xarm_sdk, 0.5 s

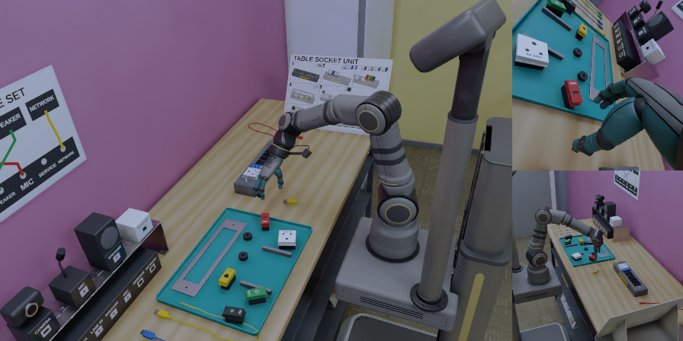R 435 -2 91, 1 0 -100, 47 88 0, 60, tips 13 3 105, 18 75 105, 3 76 105. Base. Camera -57 965 900, 40 -73 -56, -90 -43 -10
arm.set_servo_cartesian([435.1, -2.3, 91.4, -180.0, 0.4, 152.1])
arm.set_gripper_position(635)
arm.move_thumb(12.7, 2.5, 104.7)
arm.move_index(18.0, 75.2, 105.3)
arm.move_middle(3.3, 75.5, 105.3)
base.move(0.0, 0.0, 0.0)

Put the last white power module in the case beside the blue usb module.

arm.set_servo_cartesian([347.2, 104.5, 84.8, -179.8, -0.1, 193.8])
arm.set_gripper_position(639)
arm.move_thumb(12.7, 2.6, 104.7)
arm.move_index(18.0, 75.5, 105.3)
arm.move_middle(3.3, 75.7, 105.3)
base.move(0.0, 0.1, 0.0)
